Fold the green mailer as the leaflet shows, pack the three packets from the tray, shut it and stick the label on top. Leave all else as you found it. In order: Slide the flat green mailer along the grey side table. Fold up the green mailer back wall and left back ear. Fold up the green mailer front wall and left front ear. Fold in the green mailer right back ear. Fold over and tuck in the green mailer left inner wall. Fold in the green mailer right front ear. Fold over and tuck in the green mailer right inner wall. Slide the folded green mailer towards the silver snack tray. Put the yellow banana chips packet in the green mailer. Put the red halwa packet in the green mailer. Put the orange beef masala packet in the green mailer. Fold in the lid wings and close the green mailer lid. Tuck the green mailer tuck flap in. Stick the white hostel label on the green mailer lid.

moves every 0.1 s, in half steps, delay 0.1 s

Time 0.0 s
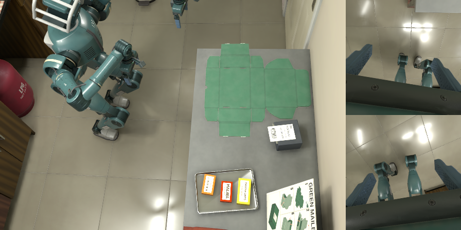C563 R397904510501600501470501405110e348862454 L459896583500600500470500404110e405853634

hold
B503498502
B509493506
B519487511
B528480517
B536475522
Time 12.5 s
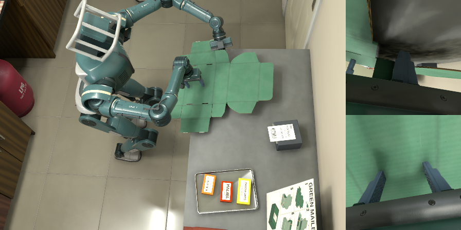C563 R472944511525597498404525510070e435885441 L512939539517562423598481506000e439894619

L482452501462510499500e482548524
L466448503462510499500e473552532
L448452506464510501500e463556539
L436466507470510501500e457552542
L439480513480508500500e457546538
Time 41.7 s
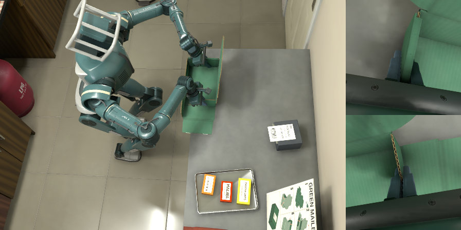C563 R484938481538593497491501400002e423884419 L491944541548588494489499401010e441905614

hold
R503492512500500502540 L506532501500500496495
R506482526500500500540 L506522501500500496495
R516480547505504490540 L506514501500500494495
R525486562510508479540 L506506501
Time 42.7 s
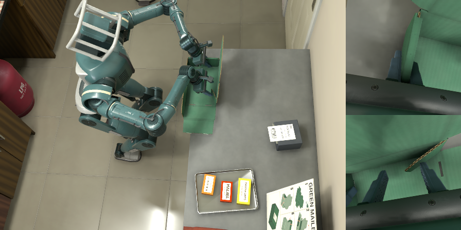C563 R493932500549587509488517402065e430884429 L492944541548587494490499401009e441905614

R518492504504500500500
R498458494500498506500
R477428484499498512500
R451440464499498516500
R429474444500496518500
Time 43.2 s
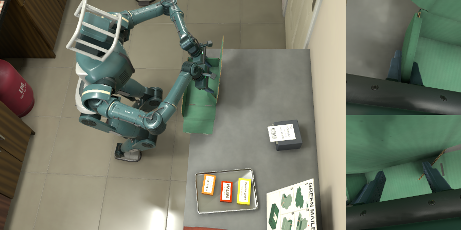C563 R493921499544589512487520403070e430881430 L492944541548587494489499401009e441905614

R420498432500496518500
R418504431500498518500
R418508431500498518500
R420508428500498518500
R420508428500496518500
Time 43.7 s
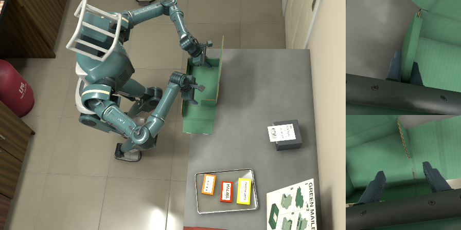C563 R472920482530594513487518402070e418880413 L492944541548587494489499401009e441905614

R418510431498496518500
R418514431498498518500e432508450
R424524434500498520500e432512455
R450554452500496520500e455520472
R486580475500496518500e491526493
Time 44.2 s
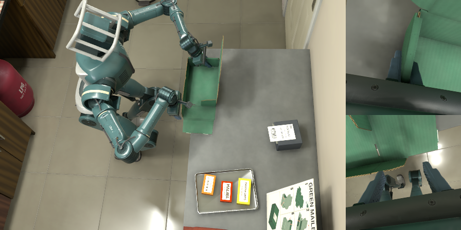C563 R452925464515598513487515402070e400883399 L492944541548587494489499401009e441905614

R537562491499498516500e531518515
R576538502497498516500
R591538533495500514500
R577538562
R543540581
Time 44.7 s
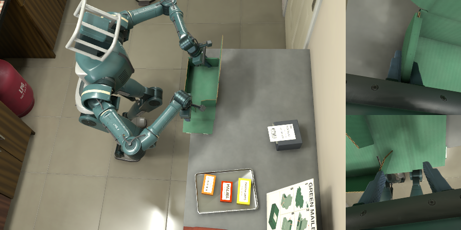C563 R465930468505598518490519402071e408886403 L491944541548587494489499401009e441905614

R509530590
R472502577
R452498552
R458500528
R478500506
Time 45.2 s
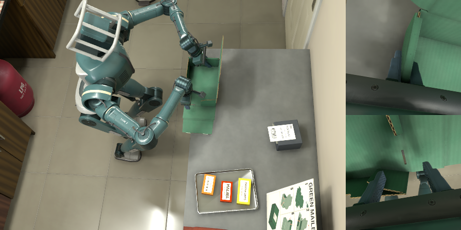C563 R462935485503599513488514402070e420886415 L492944541548587494488499401009e441905614

R509498461
R530496421502502502500e467498467
R516496408510518505500
R491498418517534507500
R476500426521542508500
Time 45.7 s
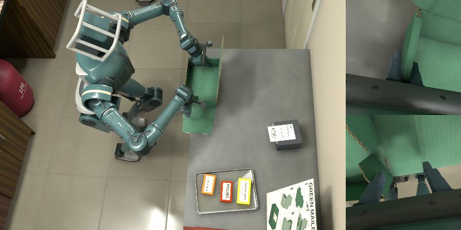C563 R463934471503598518479518404070e413886408 L492944541548587494489499401009e441905614

R476500428523544508500
R476504428523544508500
R474510430523542508500
R472514432523542508500
R472514434523544508500
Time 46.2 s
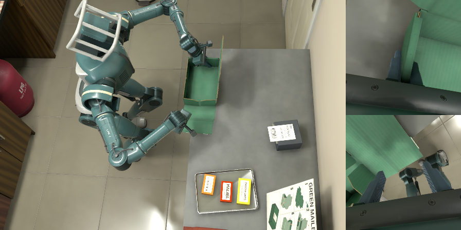C563 R456935452507593537443533425070e391892394 L492944541548587494489499401009e441905614

R474516434523544508500
R477522438523542508500
R480540453523542510500
R484558475523542510500
R490572499523544508500
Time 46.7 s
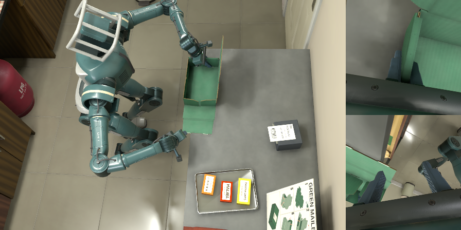C563 R450942437517584551417540462070e370895388 L492944541548587494489499401009e441905614

R495572514521540506500
R499548514512526505500
R500518506
hold
hold
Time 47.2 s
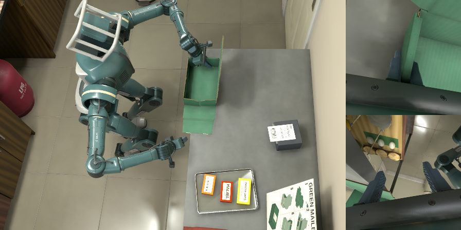C563 R449954439526579556409539487070e364896388 L492944541548587494489499401009e441905614

hold
hold
R502500500
R504498500
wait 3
R506512526
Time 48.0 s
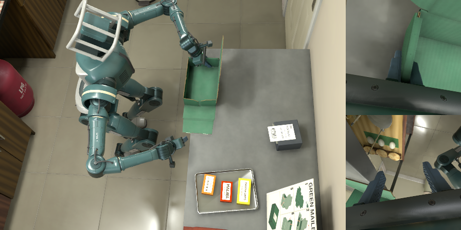C563 R449954439526579556409539487070e364896388 L492944541548587494489499401009e441905614

R512518549
R512496545
R508464523
R505444518
R506444520500496498500
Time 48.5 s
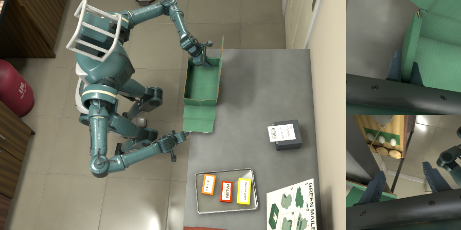C563 R451951446527579556409539488070e368897388 L492944541548587495489500401009e441905614

R512452519496484494500
R519458516489472489500
R523460516487466487500e543488504 Le498506502
R523460516487464487500
R525460516487464487500
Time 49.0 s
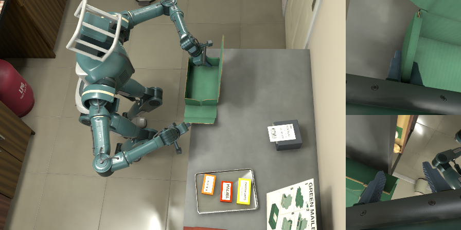C563 R455938450523580555416545469070e373895389 L492944542548588496491500400009e441905614

R527462516487464485500
R536466523485452483500
R545470532480438482500
R552474542480430482500
R552474542480432482500
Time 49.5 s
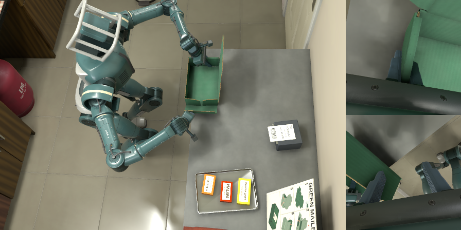C563 R464929455512586550446548431070e389892393 L492944542548588496491500400009e441905614

R546478544483446485500e584476547
R542482545483462487500
R540484545483472489500
R538484549483476489500
R540486565478486496500
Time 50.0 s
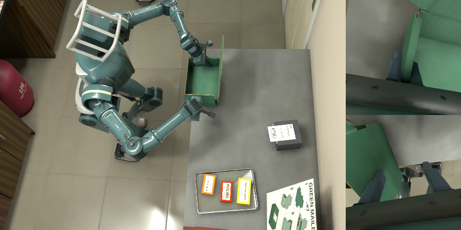C563 R474924466504591540482540410070e409887404 L492944541548588495490500401009e441905614

R541492577470496500500
R532516572466500503500
R523542554468500501500
R514562527472502498500
R508568505473502494500
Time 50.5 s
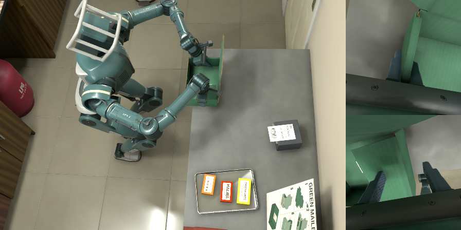C563 R482928483502599513489514402070e426881424 L492944542548588495491500400009e441905614

R507564485479502488500
R508554477483500483500e495506490
R506534479489500489500e495498492
Re498498496
hold
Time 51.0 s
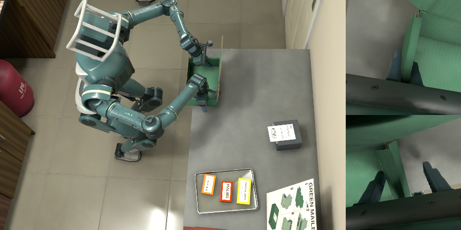C563 R484940481511599498488500401070e428883426 L492944541548587495490500401009e441905614

hold
R504502502497500484460
R508502505495500468460
R508502505495500460460
R510502499495500458460
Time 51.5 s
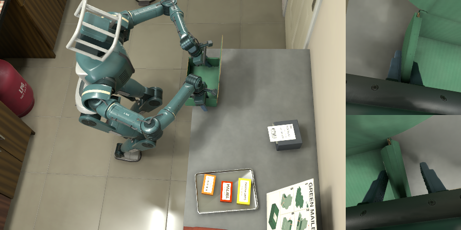C563 R485940481526597496488500401056e427882424 L492944541548587495490500401009e441905614

R512502495495500464460
R513502491496500472467
R511506489497502482500
R509510487
L500508504500506498500
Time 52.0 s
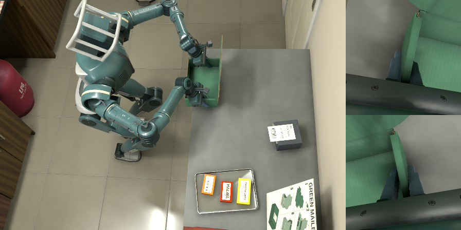C563 R487939481549587496489502401013e423882419 L492944541548587495491500400009e441905613

R504512500
hold
hold
R504520500
R502528498
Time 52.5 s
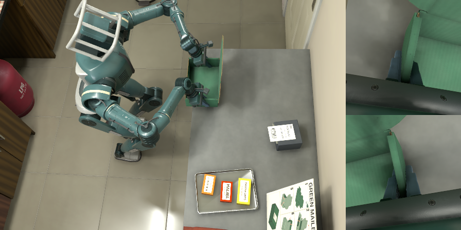C563 R487939481550587495489501401011e423882419 L492944541548588496491500400009e441905613

R502538498
R500546498
R500542498
R500544498
R500544498
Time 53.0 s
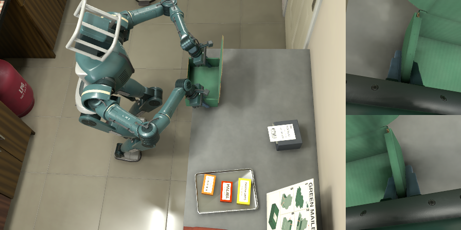C563 R487942481550586495489501401010e424884419 L492944541547588496491500400009e441905613

hold
R502542498
hold
hold
R503512490496502498540
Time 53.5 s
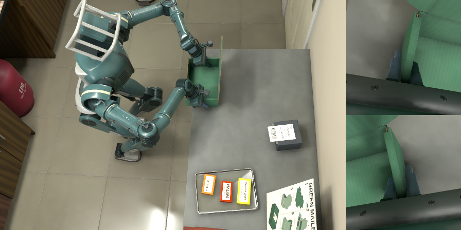C563 R487942481548587496489501401010e424884419 L492944541547588496491500400009e441905613

R500480482496502498540
R497440484498502494540
R489408493498502494540
R482400496498502498540
R479408486500500500540e473452486
